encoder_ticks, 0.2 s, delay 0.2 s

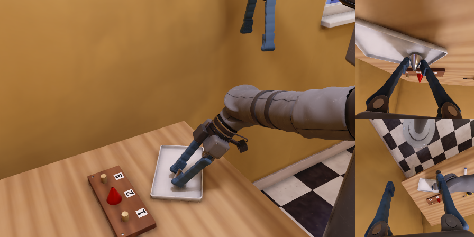R joints 108 37 -82 118 -112 124 -142, 400 -115 333, 0 0 -100, -5 100 0, 124. L joints 86 20 -115 97 -161 73 -104, 631 42 34, 62 -3 -79, 5 100 0, 32. Camera 729 669 612, -13 -83 -54, -99 16 0
3273,2468,1119,3388,779,3458,429,124,3024,2272,742,3147,219,2881,868,32

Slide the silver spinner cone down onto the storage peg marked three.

3273,2468,1119,3388,779,3458,429,124,3035,2271,747,3143,234,2881,857,32
